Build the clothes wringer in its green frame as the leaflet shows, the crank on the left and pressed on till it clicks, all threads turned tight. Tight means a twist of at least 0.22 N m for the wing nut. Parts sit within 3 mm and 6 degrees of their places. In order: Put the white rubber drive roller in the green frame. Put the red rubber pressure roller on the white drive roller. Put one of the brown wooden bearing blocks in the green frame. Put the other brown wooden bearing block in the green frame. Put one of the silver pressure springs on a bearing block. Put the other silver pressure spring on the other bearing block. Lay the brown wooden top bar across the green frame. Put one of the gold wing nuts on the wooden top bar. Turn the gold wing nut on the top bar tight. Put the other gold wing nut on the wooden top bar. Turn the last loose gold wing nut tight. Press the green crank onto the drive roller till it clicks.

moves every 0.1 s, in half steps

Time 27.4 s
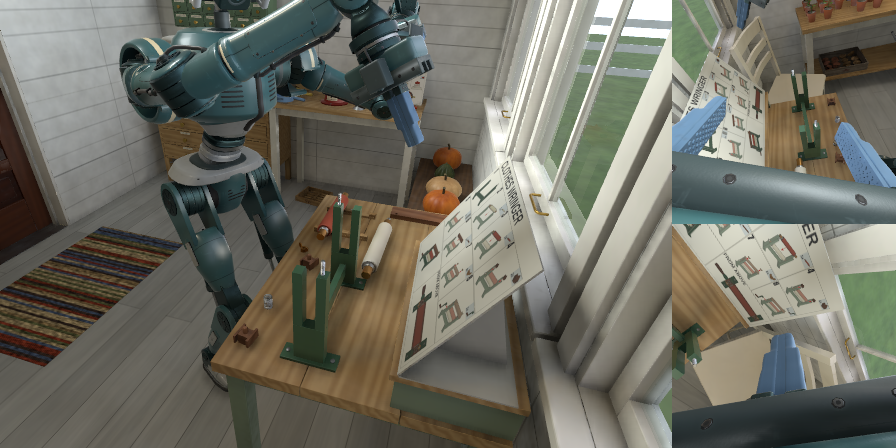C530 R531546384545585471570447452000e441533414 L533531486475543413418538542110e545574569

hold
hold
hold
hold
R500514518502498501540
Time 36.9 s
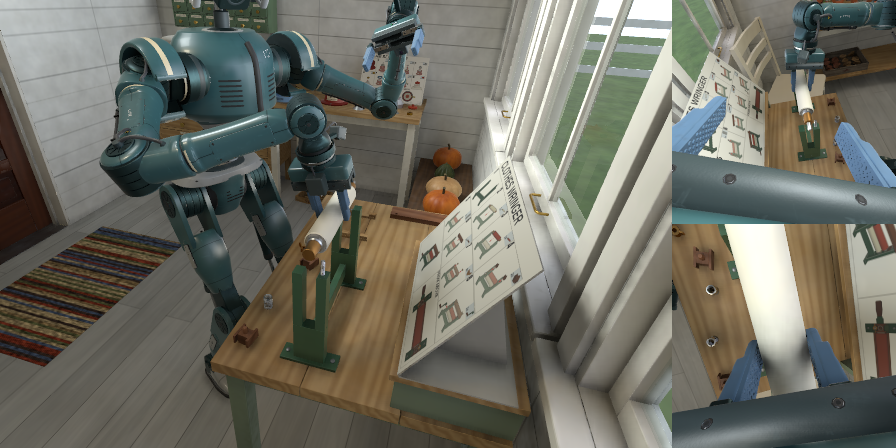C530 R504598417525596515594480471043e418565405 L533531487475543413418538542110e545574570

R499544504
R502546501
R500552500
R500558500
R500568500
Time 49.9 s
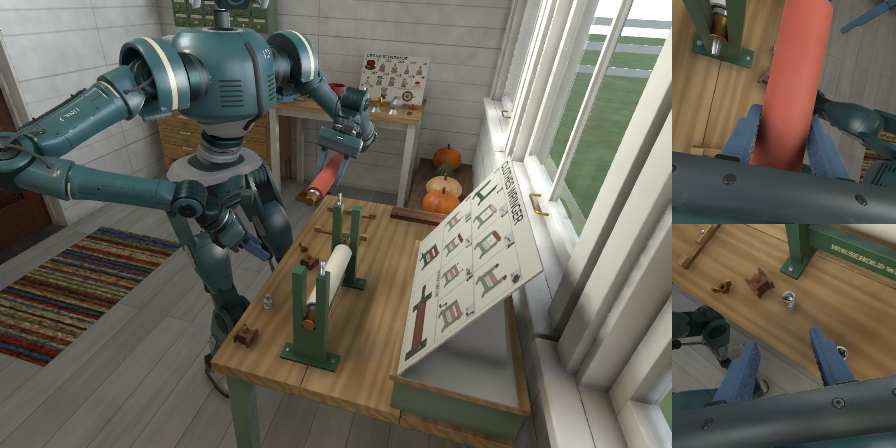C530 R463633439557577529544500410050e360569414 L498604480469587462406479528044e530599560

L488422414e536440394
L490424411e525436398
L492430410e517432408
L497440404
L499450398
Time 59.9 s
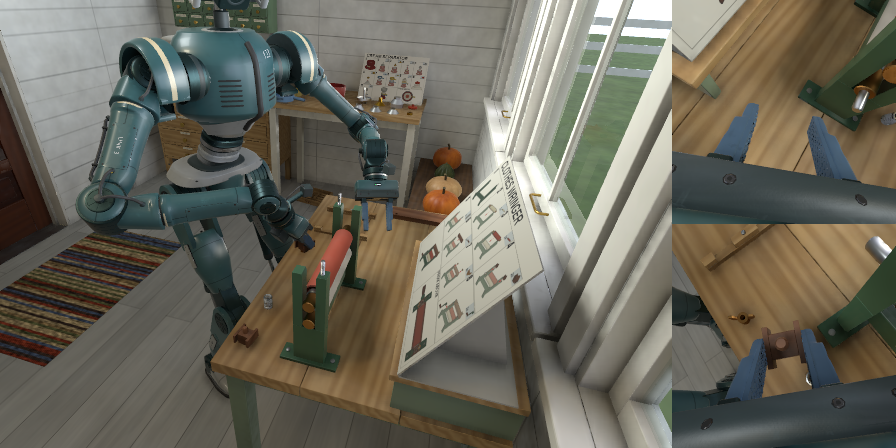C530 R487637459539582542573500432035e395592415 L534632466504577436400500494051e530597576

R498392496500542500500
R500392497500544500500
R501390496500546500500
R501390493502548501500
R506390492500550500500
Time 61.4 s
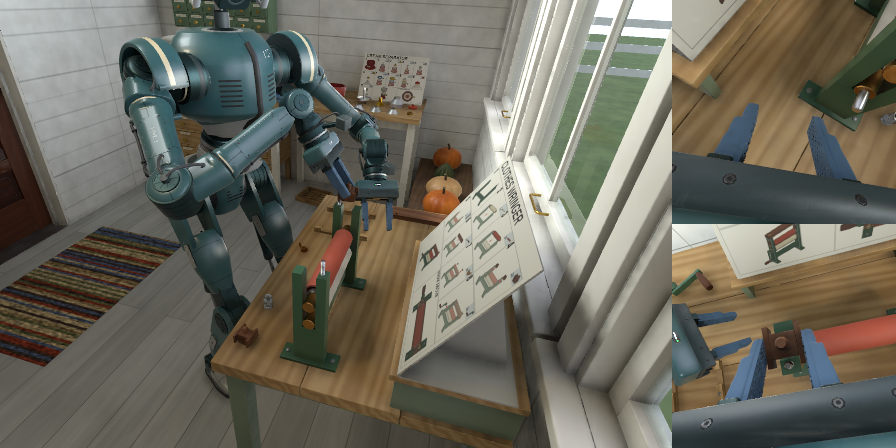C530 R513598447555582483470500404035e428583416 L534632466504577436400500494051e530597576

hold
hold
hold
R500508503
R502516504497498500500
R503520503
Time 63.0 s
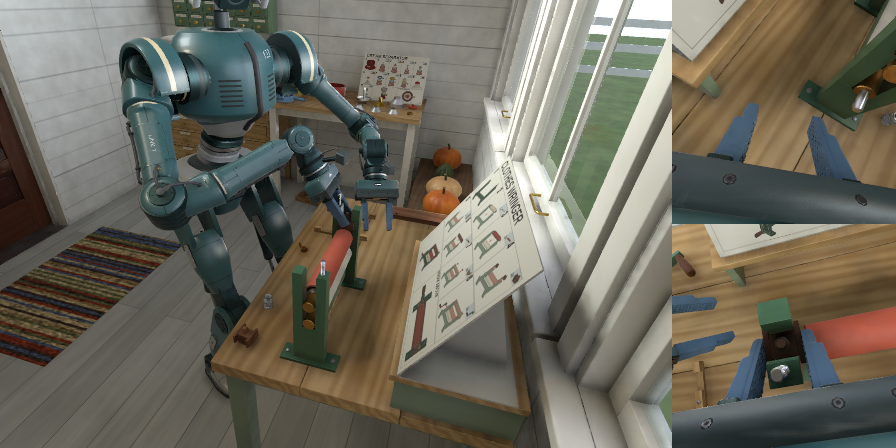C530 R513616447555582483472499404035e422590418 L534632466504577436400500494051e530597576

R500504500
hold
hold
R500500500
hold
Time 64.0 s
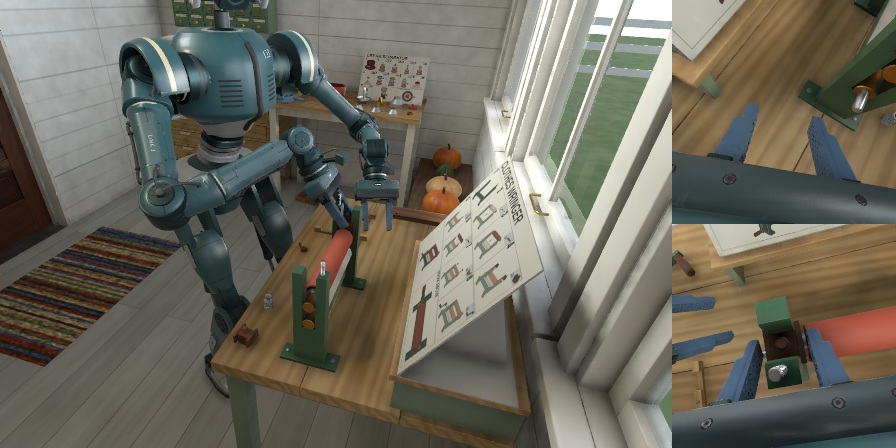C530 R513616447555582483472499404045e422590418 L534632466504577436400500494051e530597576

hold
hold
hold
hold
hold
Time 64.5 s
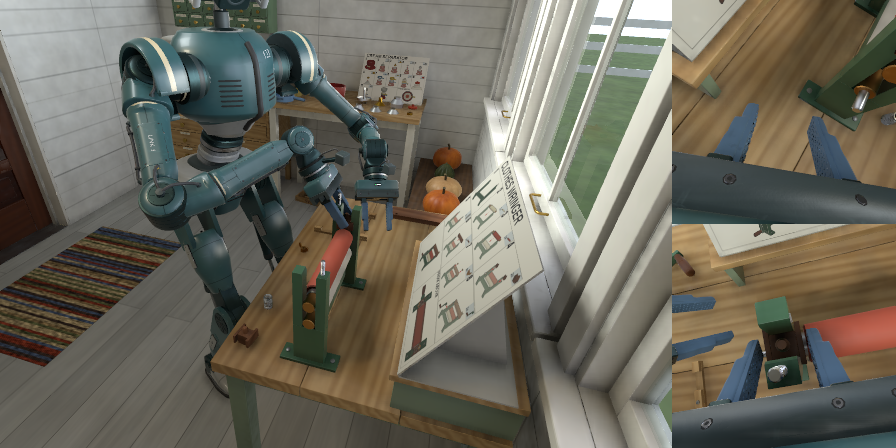C530 R513616447555582483472499404045e422590418 L534632466504577436400500494051e530597576

hold
hold
hold
hold
hold
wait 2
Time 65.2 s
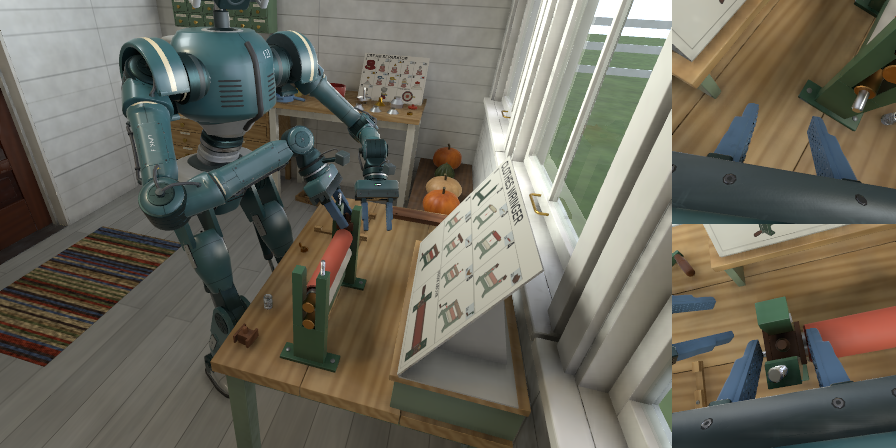C530 R513616447555582483472499404045e422590418 L534632466504577436400500494051e530597576

hold
hold
hold
hold
hold
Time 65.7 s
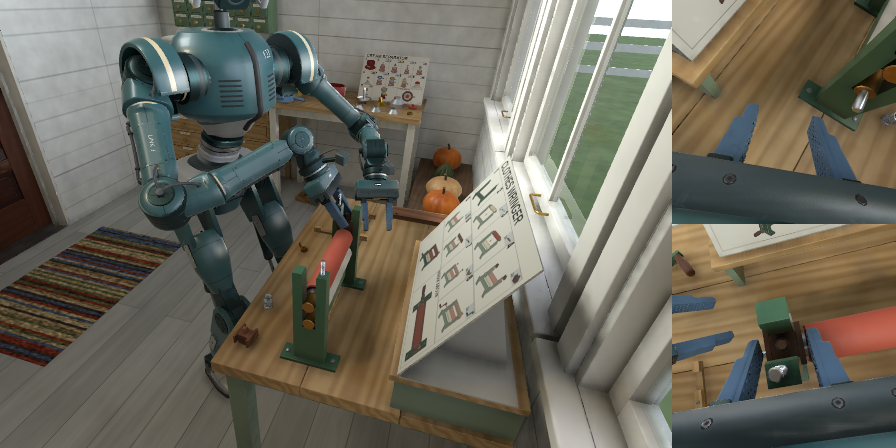C530 R513616447555582483472499404045e422590418 L534632466504577436400500494051e530597576

hold
hold
hold
R493482502500500500509
R485462506
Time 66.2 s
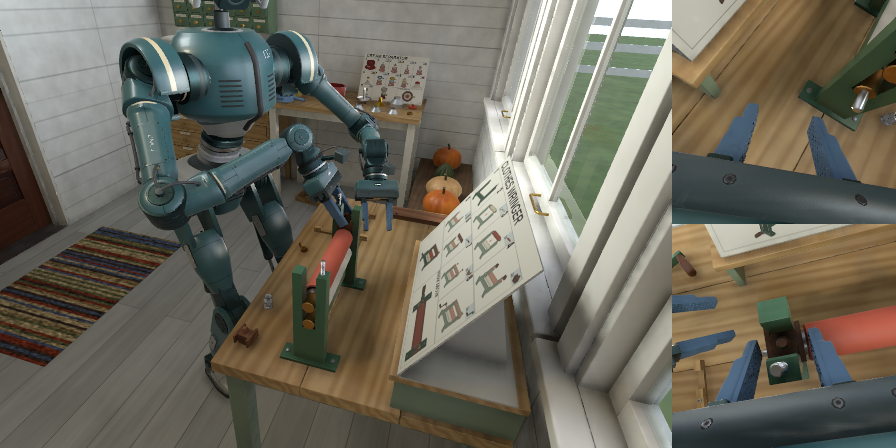C530 R512614448555582483472499404052e422590418 L534632466504577436400500494051e530597576

R476440506500502500500
R473428504
R474414497500506500500
R475406492500510500500e523434472
R476402482499518502500e525402461
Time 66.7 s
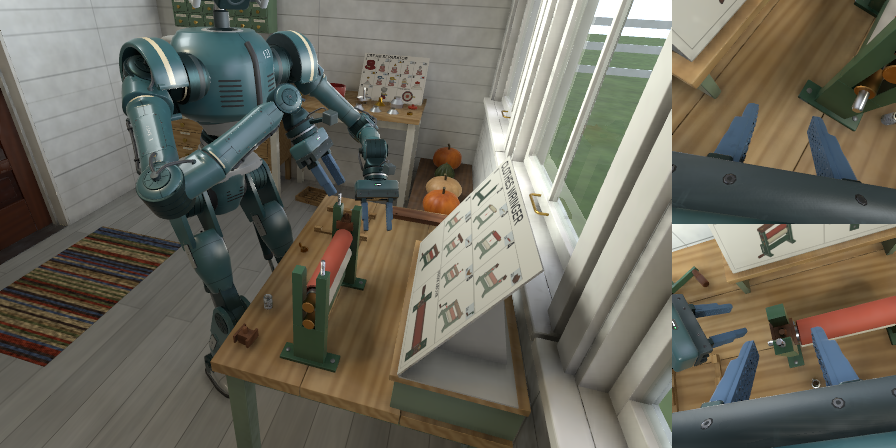C530 R506592447554581480466499406054e425581414 L534632466504577436400500494051e530597576

R472404469499528502500e516386459
R460424451500546500500e500394466
R447446432500560500500e480402468
R440470425500568500500e471414473
R438492425500570500500e465428479
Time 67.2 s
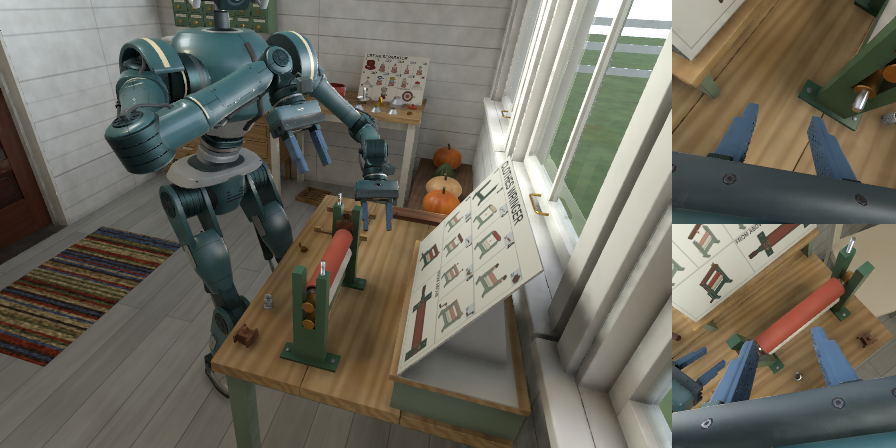C530 R495577434541581459431499428054e423554404 L534632466504577436400500494051e530598576

R438516428500570500500e462444484 Le500498500
R438540428500568500500e459456487 Le500498500
R443564434500562500500e462470489
R448580444501556498500e471482494
R454590452501550498500e480490496
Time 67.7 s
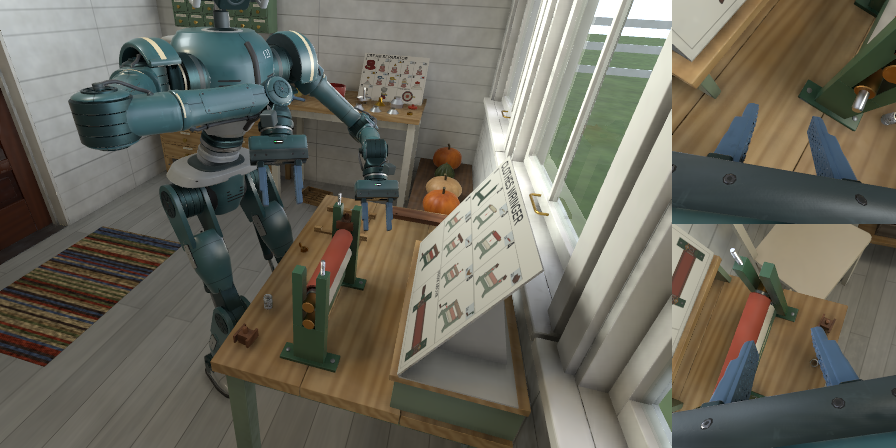C530 R478592415510582443401500483054e413544401 L534632466504577436400500494051e530597576

R462594458500542500500e490512497
R467598465502536501500e491536498
R470602470503532500500e494546501
R472604471500530500500
R473602473500530500500
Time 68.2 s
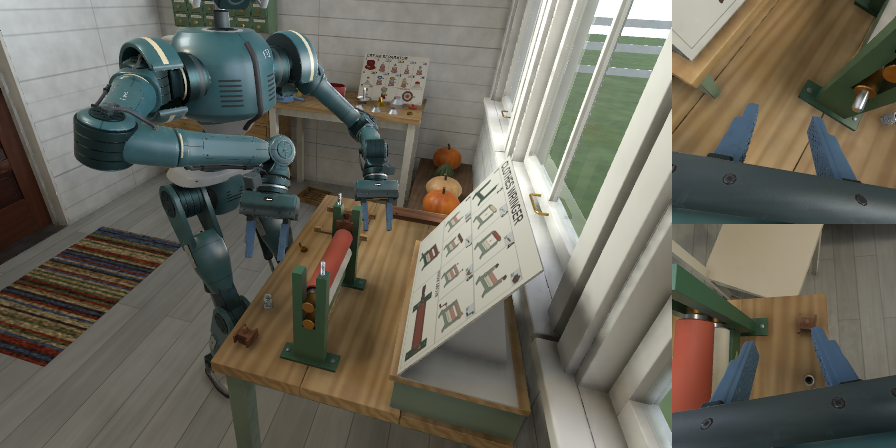C530 R469618406491582443401499515054e411552401 L534632466504577436400500494051e530597576

R475602474501528498500
R476602475501528498500
R476598475500526500500
R478592476500524500500
R483570483500518500500e506528508
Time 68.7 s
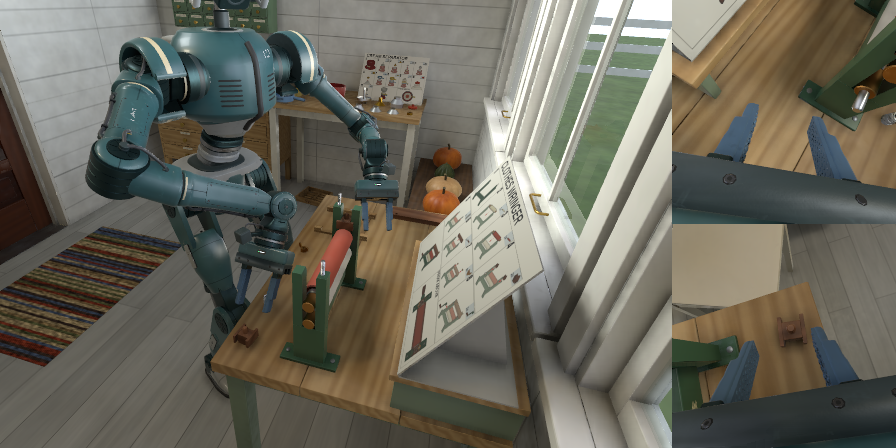C530 R462642400478582447407499537054e411566403 L534632466504577436400500494051e530597576

R489546488500514497500
R497522495
hold
hold
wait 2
R495512496
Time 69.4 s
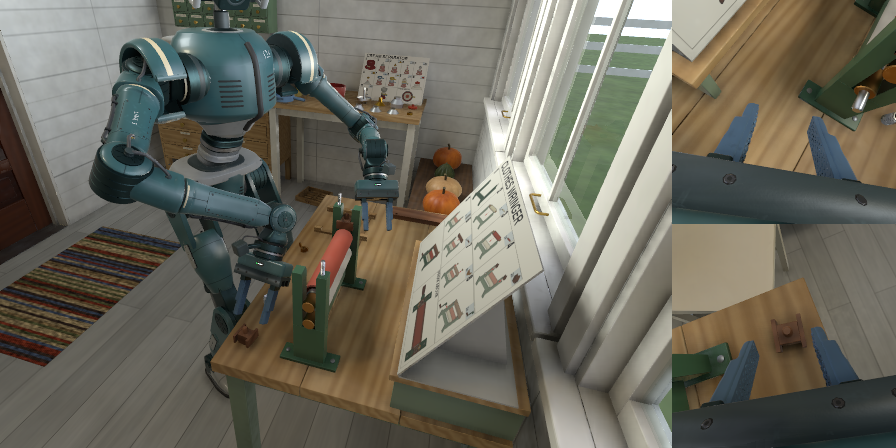C530 R461648399476582448409500542054e412568404 L534632466504577436400500494051e530597576

R489526491
R489536488
R492534488
R493528489
R496522492
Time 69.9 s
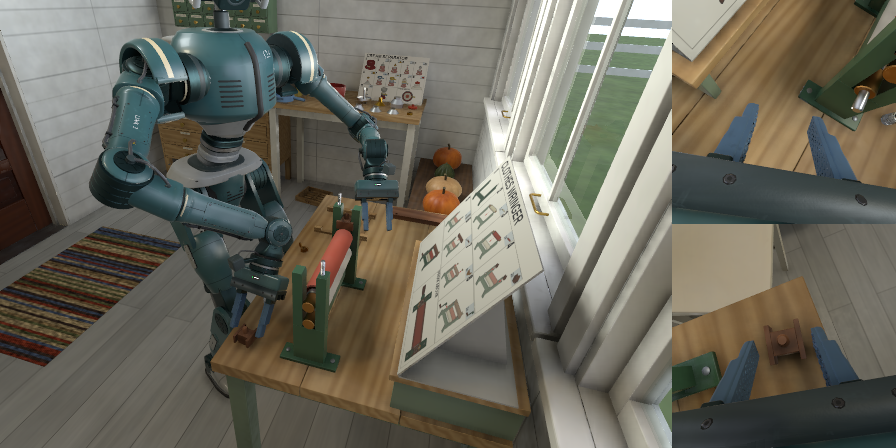C530 R459655396476582448409500542054e411571405 L534632466504577436400500494051e530597576

R498514496
hold
R500500500
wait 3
R500500500500500500460
R500500500500500500460
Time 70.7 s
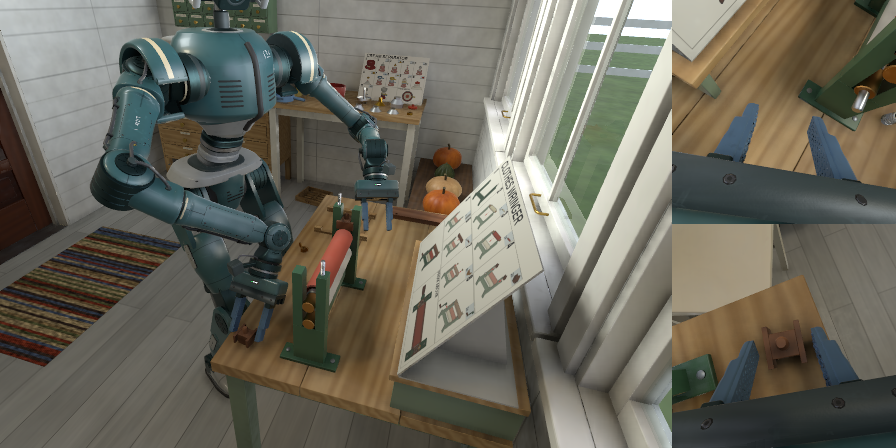C530 R458658396476582448409500542054e411572405 L534632466504577436400500494051e530597576

R500500500500500500460
R500500500500500500460
R500500500500500500464
hold
hold
hold
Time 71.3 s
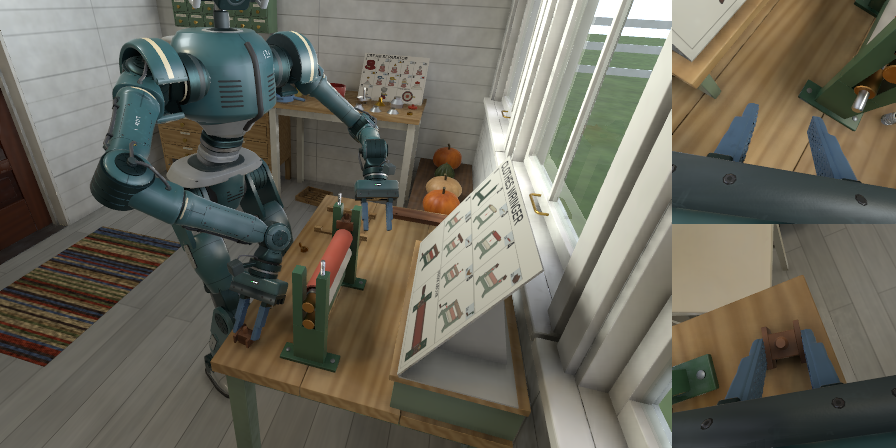C530 R458658396476582448409500542035e411572405 L534632466504577436400500494051e530597576

R502482507
R507462514
R512440517500496500500
R513426516500492500500
R518412507499482502500e492452485
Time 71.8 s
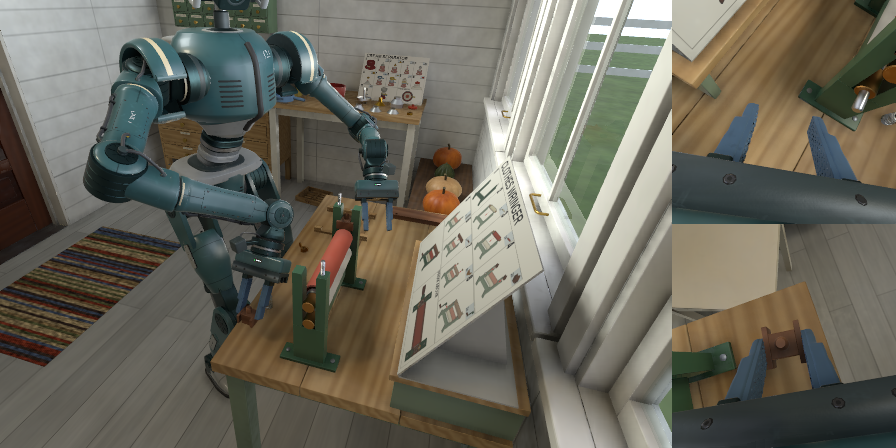C530 R461644399479582447407501538035e410567404 L534632466504577436400500494051e530597576

R521404497499474502500e487442484
R523400491500468503500
R524400486502466501500
R524398486500464500500
R527398486500462500500
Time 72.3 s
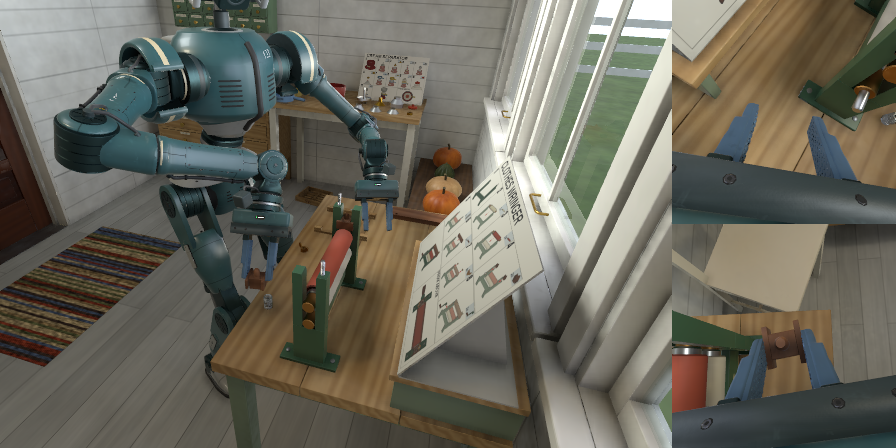C530 R468617396496582443400500508035e404553400 L534632466504577436400500494051e530597576

R530400486500458500500
R534402484500454500500e466448497 Le500500500
R540410484500446500500
R544420482500438500500
R547440482500434500500
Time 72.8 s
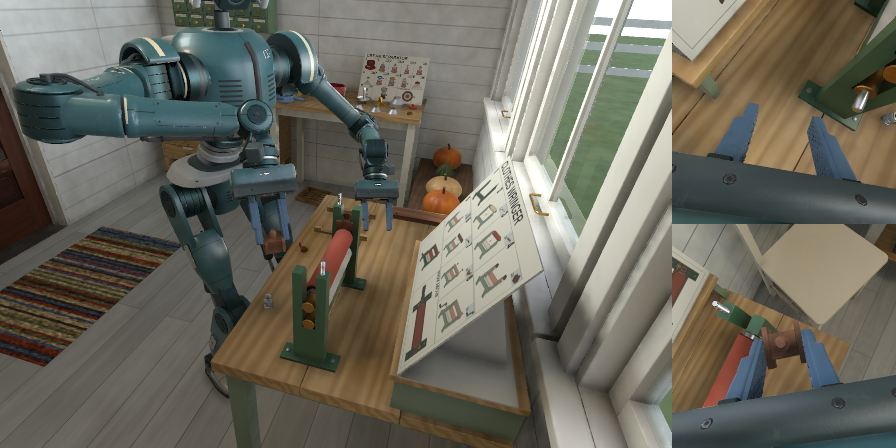C530 R478594392523582448408500460035e395541400 L534632466504577436400500494051e530597576

R548462480500434500500
R548482483500434500500
R547494484500432500500e480500502
R546500486500432500500e489500501
R543502486500434500500e497502500
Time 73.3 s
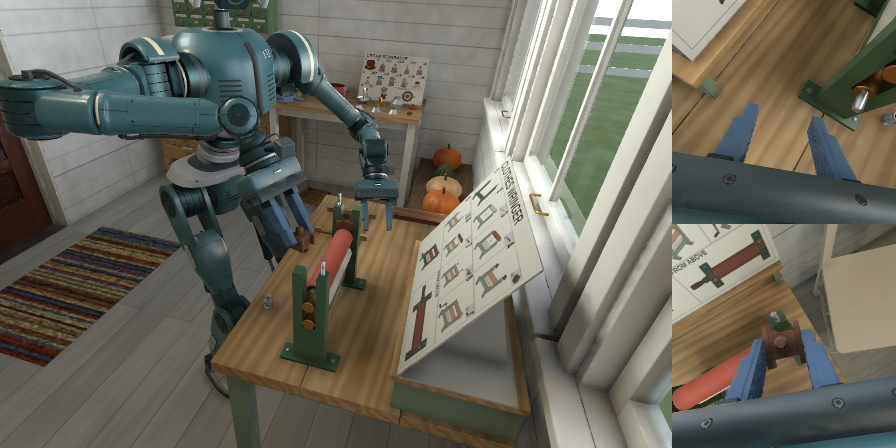C530 R490590387548582470447500415035e389541400 L534632466504577436400500494051e530597576

R536518488501444498500
R528534492501456498500
R514540496500476500500
R504536498
R500522500
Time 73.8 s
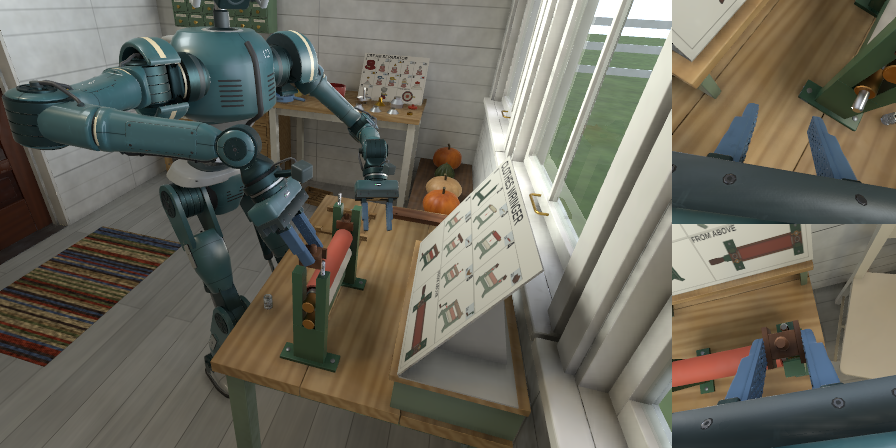C530 R495598385554582483471500404035e390544400 L534632466504577436400500494051e530597576

hold
hold
R498508499498498499500
R497514497497498497500
R497520497
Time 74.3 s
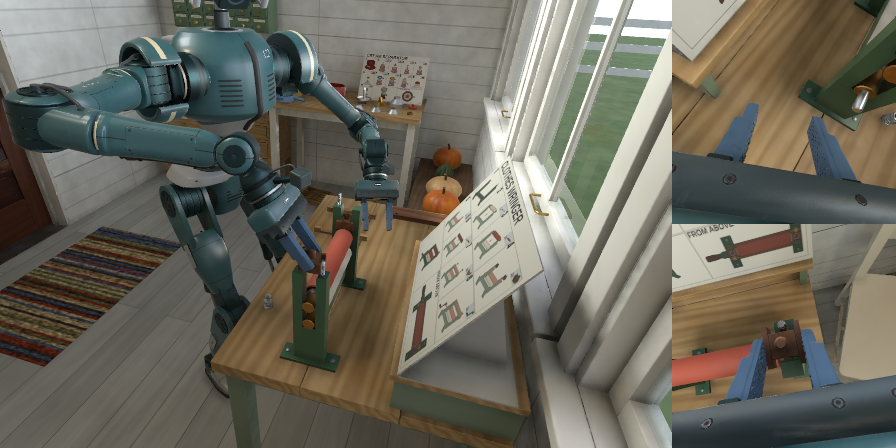C530 R494600385555582483472499404035e390545400 L534632466504577436400500494051e530597576

R497520497
R498524499
R500528500
R500536500
R500542500
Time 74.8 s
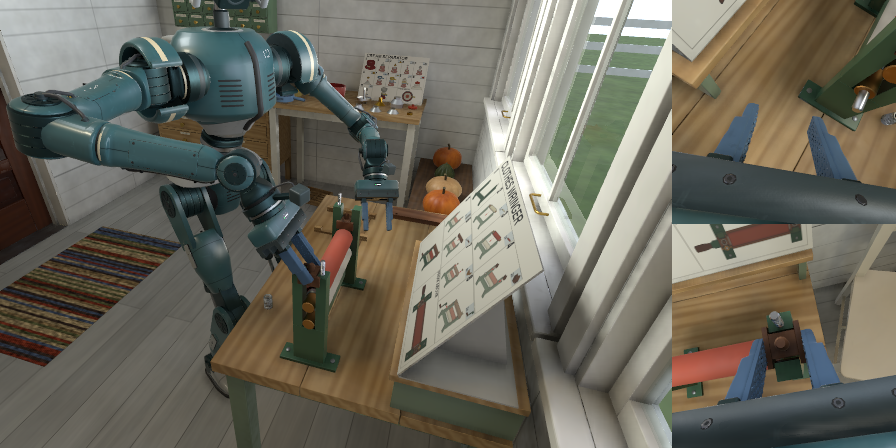C530 R494608384555581483471499404035e390548400 L534632466504577436400500494051e530597576

R501544498
R500542500
R502530501e506502499
R502520501e506498499
R501508498e503500500
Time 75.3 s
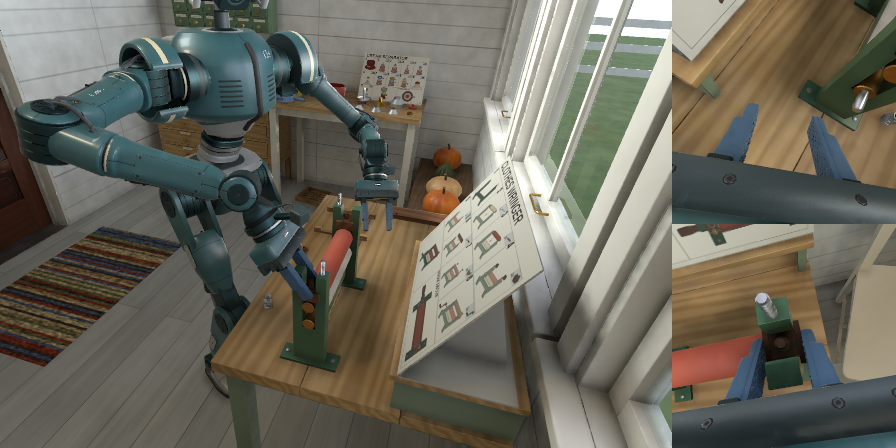C530 R494616385555582483471499404035e392550400 L534632466504577436400500494051e530597576

hold
hold
R501504498 L501500498
hold
R501504498500500500510
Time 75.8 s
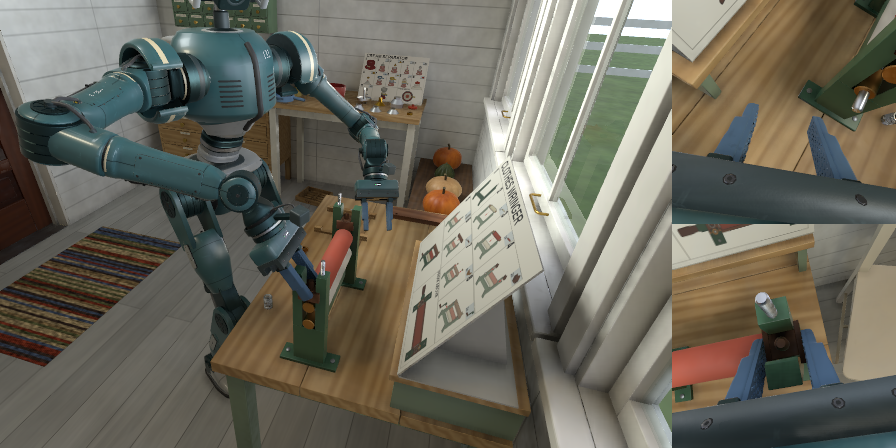C530 R494616385555581483472499404035e392550400 L534632466504577436400500494051e530597576

hold
hold
hold
hold
hold
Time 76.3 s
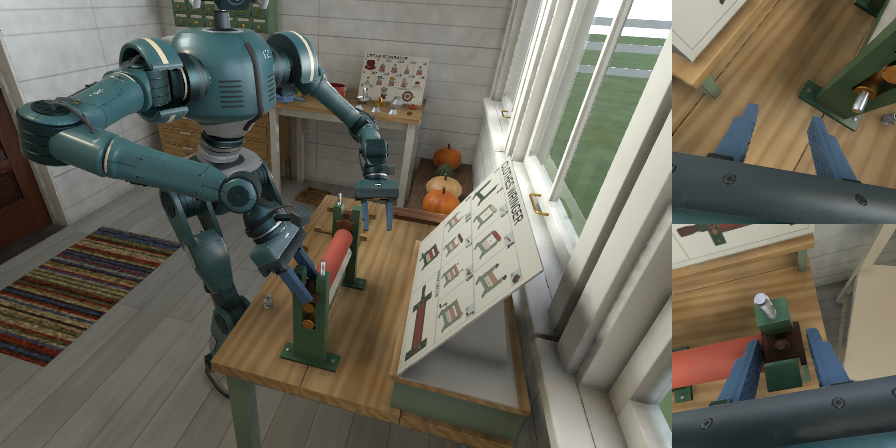C530 R494617384555581483472499404045e392550400 L534632466504577436400500494051e530597576

hold
hold
hold
hold
hold
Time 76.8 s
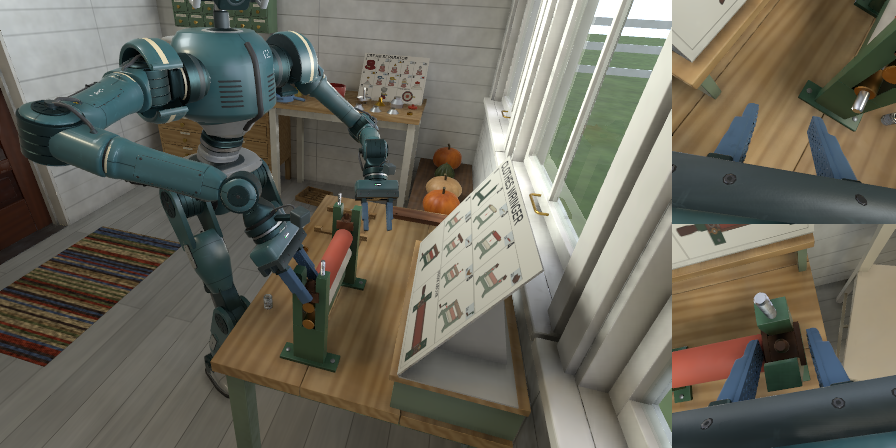C530 R494617384555582483472499404045e392550400 L534632466504577436400500494051e530597576

hold
hold
hold
hold
hold
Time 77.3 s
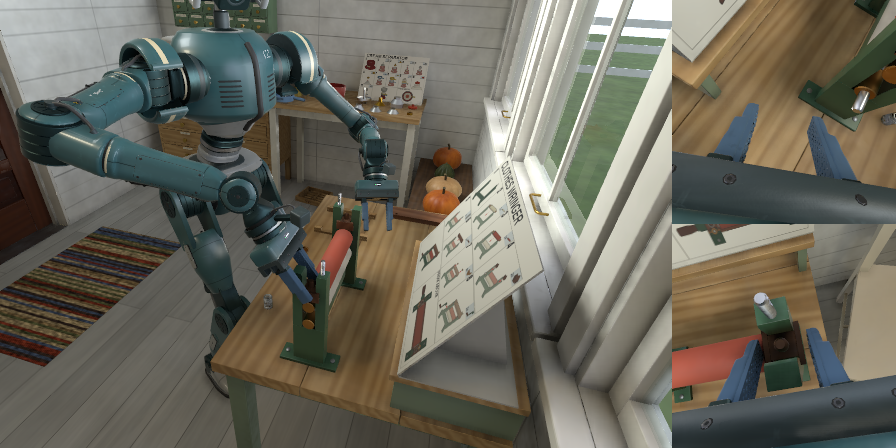C530 R494617384555581483472499404045e392550400 L534632466504577436400500494051e530597576

hold
hold
hold
hold
hold
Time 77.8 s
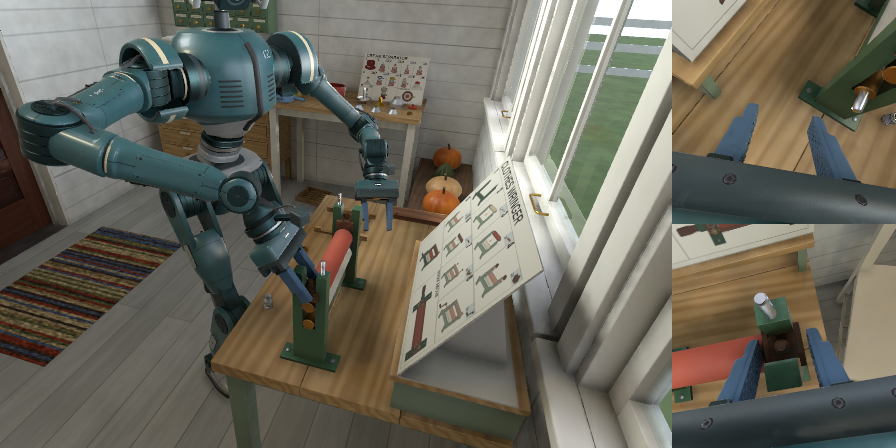C530 R494617384555581483472499404045e392550400 L534632466504577436400500494051e530597576

hold
hold
R492482504
R482460506
R476436514
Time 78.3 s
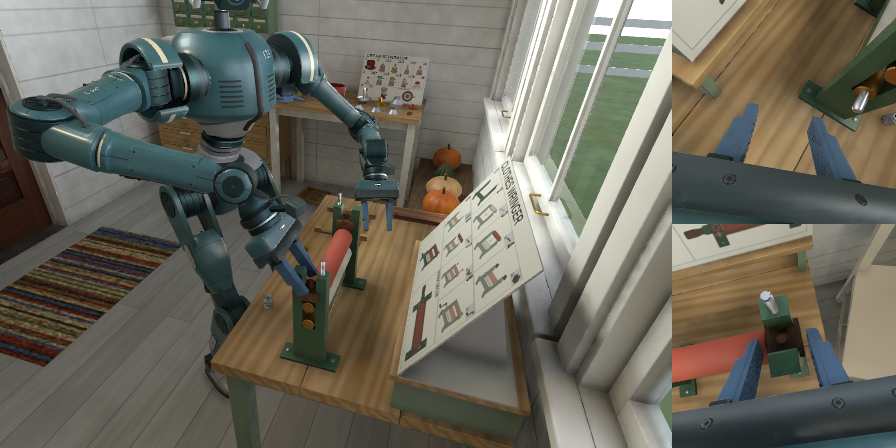C530 R492613385555582483471499404045e389549400 L534632466504577436400500494051e530597576

R474428525498498499500
R474430546498494499500
R478442567500492497500
R482478587500490497500
R486518595500488497500
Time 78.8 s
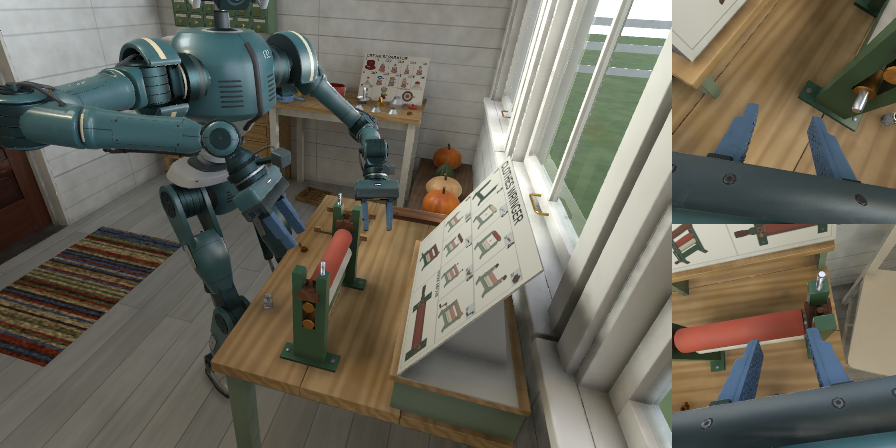C530 R487598399558580485476499403045e381545402 L534632466504577436400500494051e530597576

R489552592501488498500
R491568583503490497500e507518498
R492578579501490496500
R493580575500490497500
R491586570500492497500
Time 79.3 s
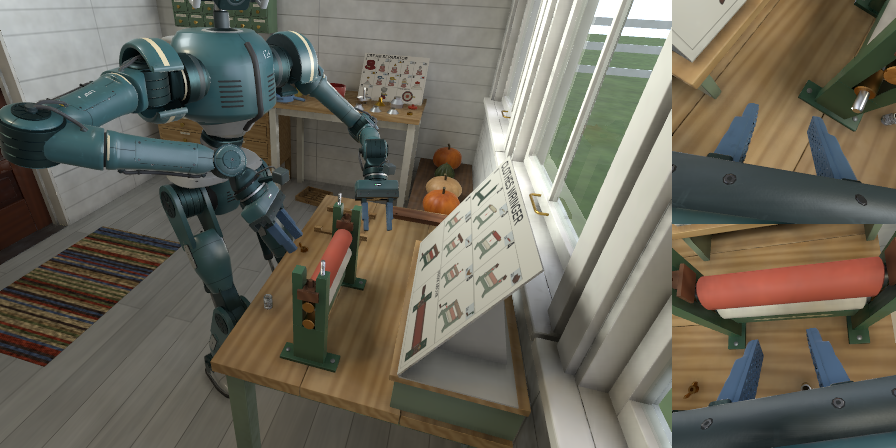C530 R485615422561579491486499401045e383552401 L534632466504577436400500494051e530597576

R492586566501492496500
R492586566501492496500
R494582563500492497500
R495564550e524546509
R497544534500496500500
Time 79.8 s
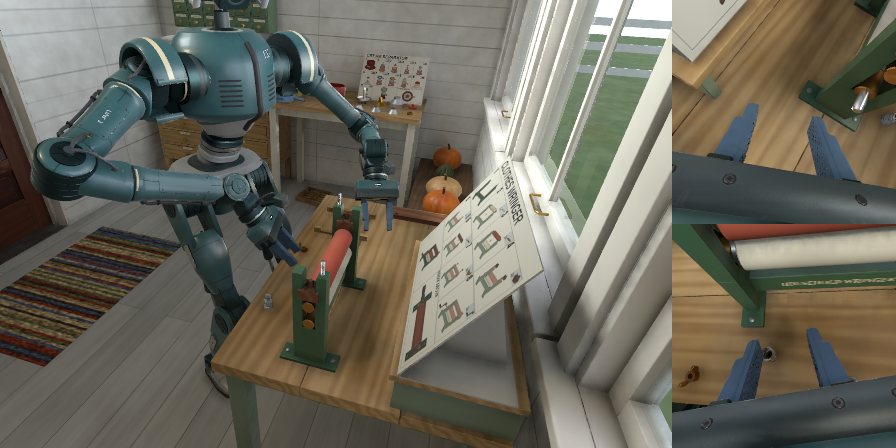C530 R483637438563577495493500400045e389567403 L534632466504577436400500494051e530597576

R498534527501496498500e501538511
R497534529501496498500e478568526
R497534526500496497500e459590544
R498532524498496499500e451598558
R496526517e459578552
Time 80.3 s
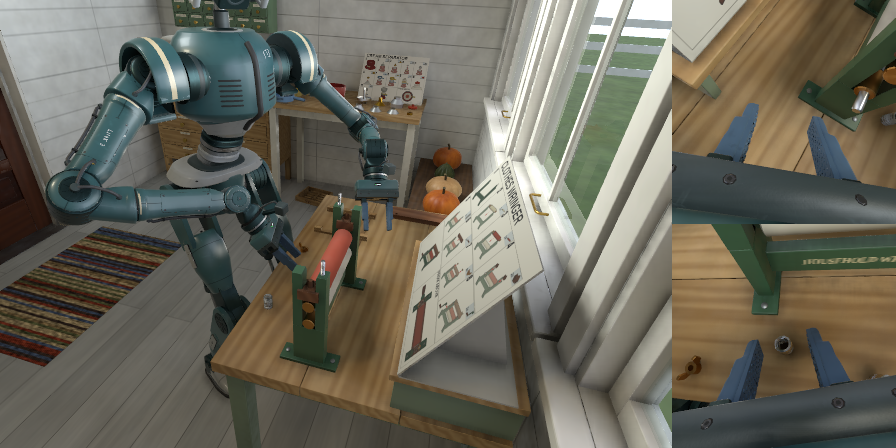C530 R482646446564577498497500400045e384585412 L534632466504577436400500494051e530597576

Re479538529
hold
hold
hold
R506512502500500500493e500514510
R510522503e499528523
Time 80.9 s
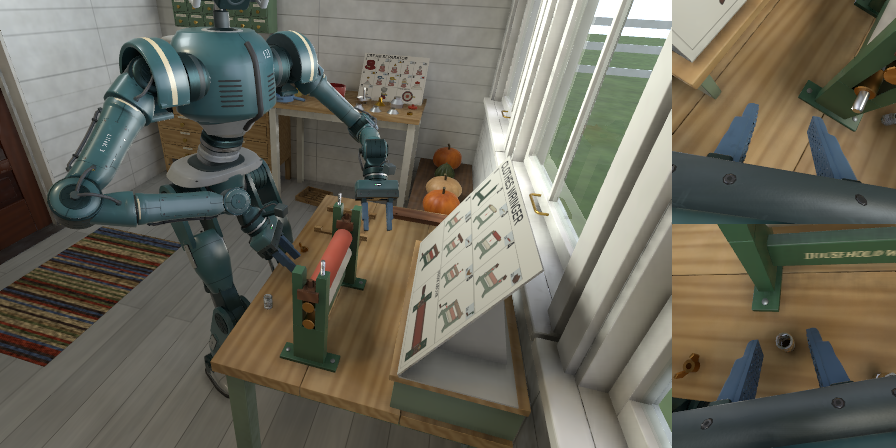C530 R482648447564577497497499400044e381591416 L534632466504577436400500494051e530597576

R513528503e500536528
R514528502e501534527
R513526500e501528524
R508518499e500520518
R504510501e500512510
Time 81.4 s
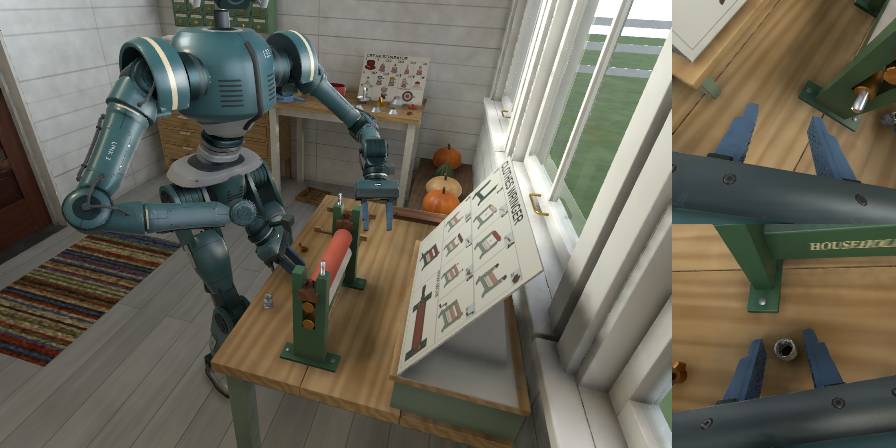C530 R485655447564577498497500400038e381598422 L534632466504577436400500494051e530597576

Re500504503
hold
hold
R500500500500500500462
hold
hold
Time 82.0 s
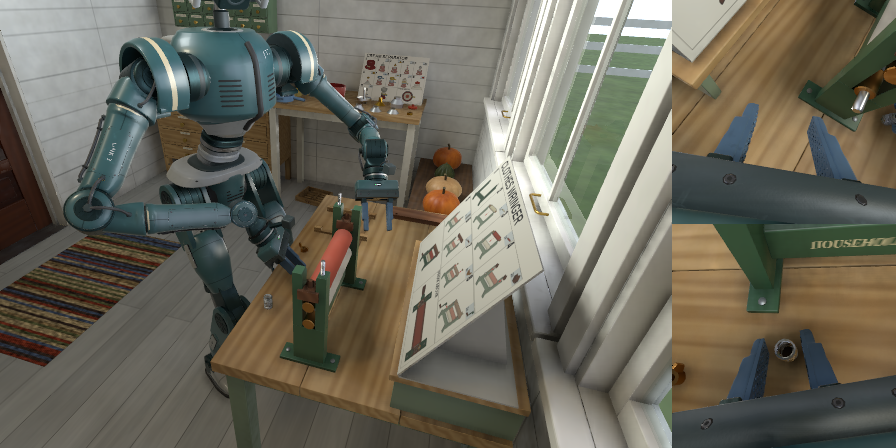C530 R485655447564577497497499400028e382599423 L534632466504577436400500494051e530597576

hold
hold
hold
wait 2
R490482500
R482462500
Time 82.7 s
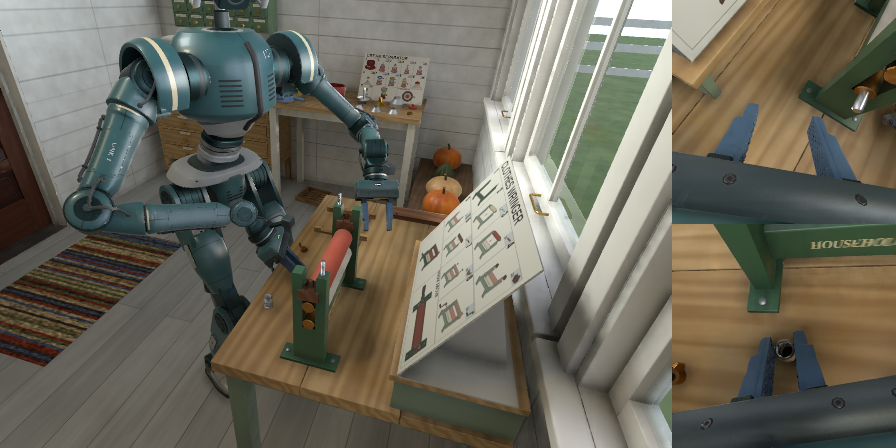C530 R485654447564577497497500400020e381598422 L534632466504577436400500494051e530597576

R479440501
R486424501
R499410502500502500500
R513400500500504500500
R520398501500504500500
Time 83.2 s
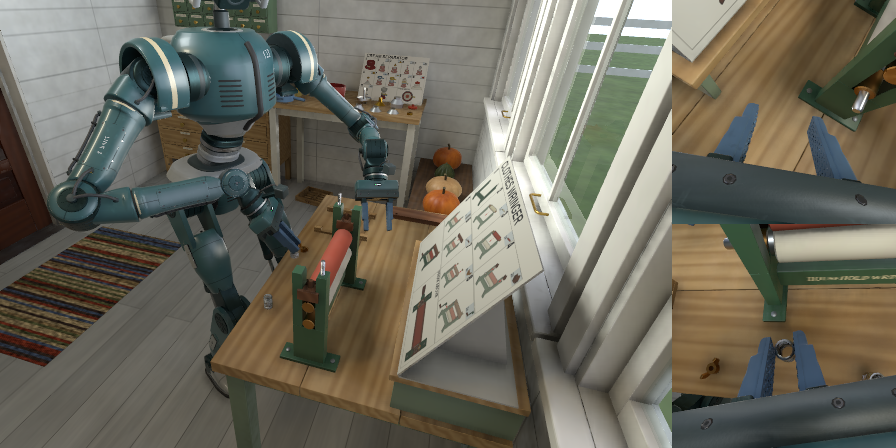C530 R483636447564577497495500400020e380593418 L534632466504577436400500494051e530597576

R520398501500504500500e549482476
R520398501500506500500e556480476
R521398499
R524398499499504502500
R526400500499506502500
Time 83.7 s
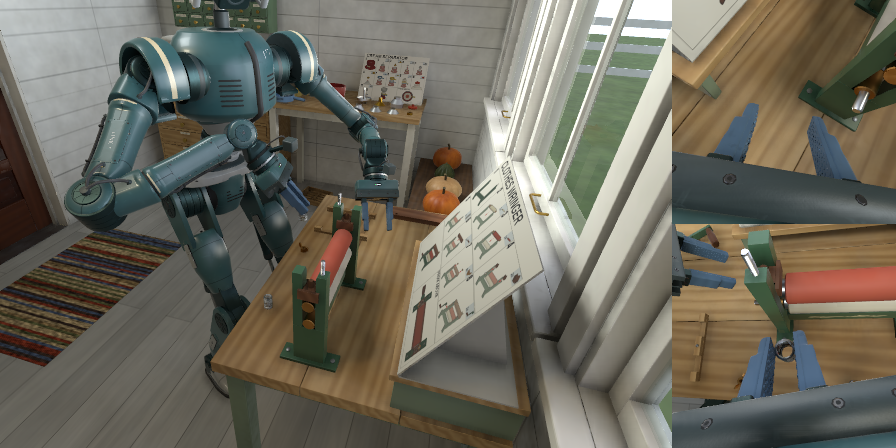C530 R488608447564577494491500400020e395588412 L534632466504577436400500494051e530597576

R530400501500508500500
R537404499500508500500
R552414499500512500500
R568432502500516500500
R581472502500518500500
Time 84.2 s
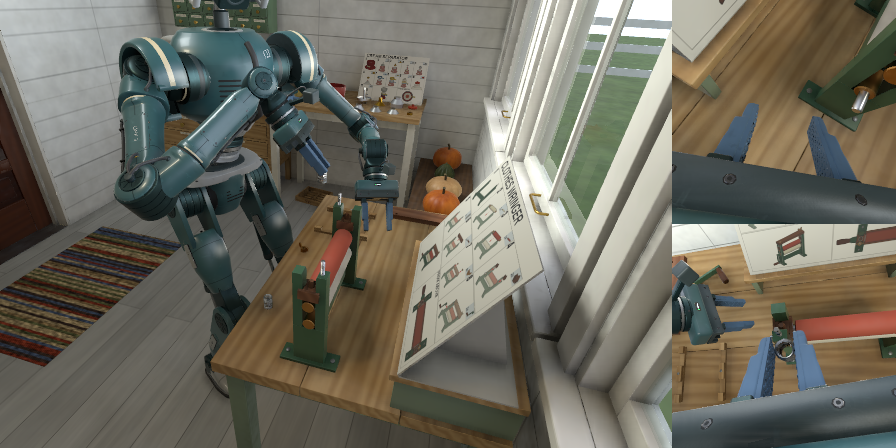C530 R499584447563577489482500402020e420579411 L534632466504577436400500494051e530597576

R584514502498518499500
R561550501500514497500
R530568501
R508562499
R501546498
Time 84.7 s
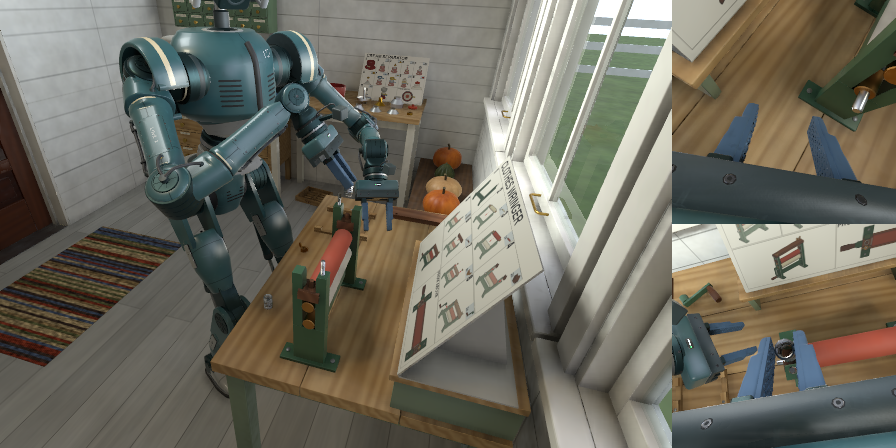C530 R514593447561577481471500404020e428583416 L534632466504577436400500494051e530597576

R500524500500500500500
hold
R500502500
hold
hold
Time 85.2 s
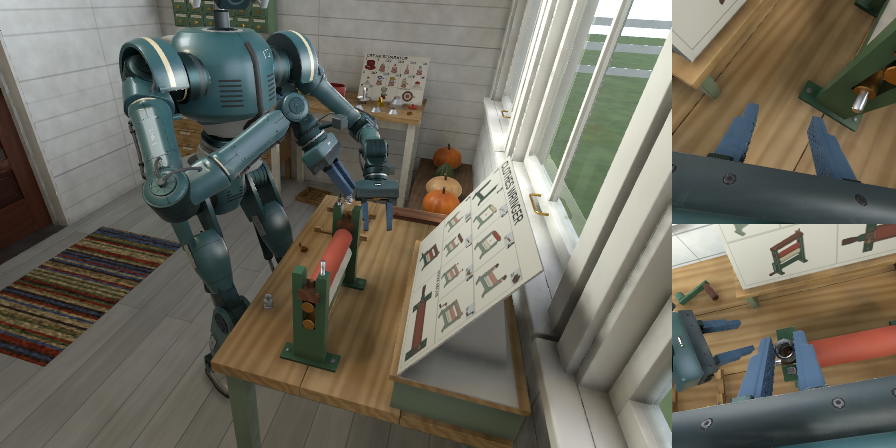C530 R514596447561577481471500404020e426585416 L534632466504577436400500494051e530597576

hold
hold
hold
R500510500
R500520500
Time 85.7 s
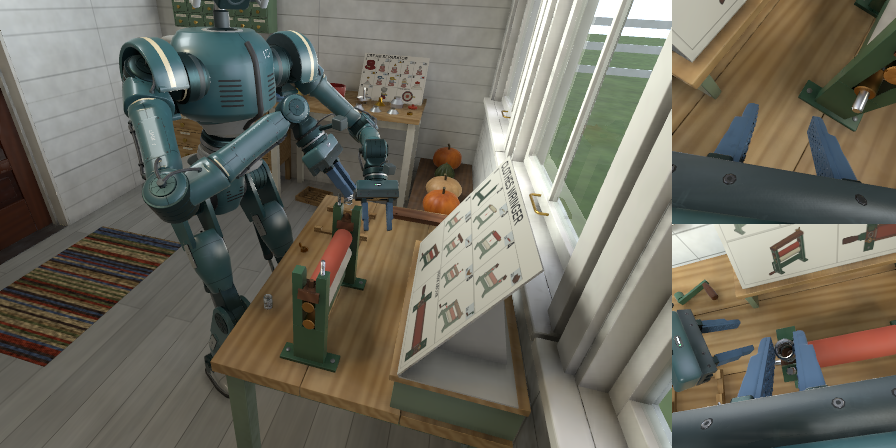C530 R514598447561577481471500404020e426585416 L534632466504577436400500494051e530597576

R501528498
R501530498
R500528500
R500526500
R500520500
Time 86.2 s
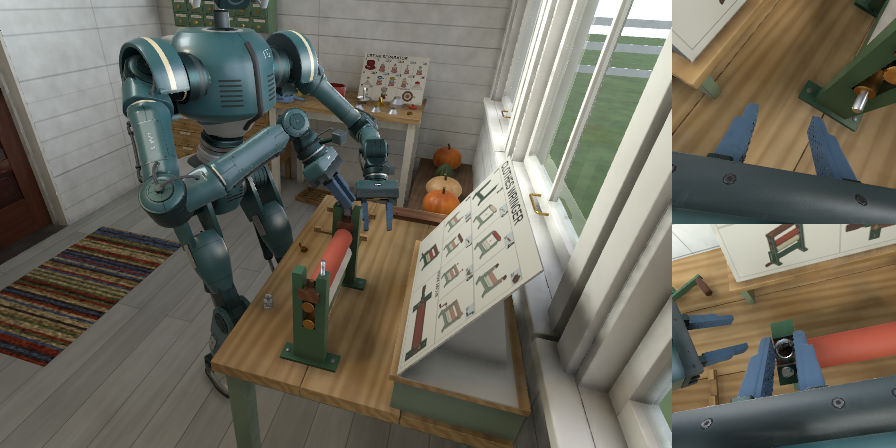C530 R514604447561577481471500404020e423588417 L534632466504577436400500494051e530597576

R500518500
hold
hold
R500500500
hold
R500500500500500500510
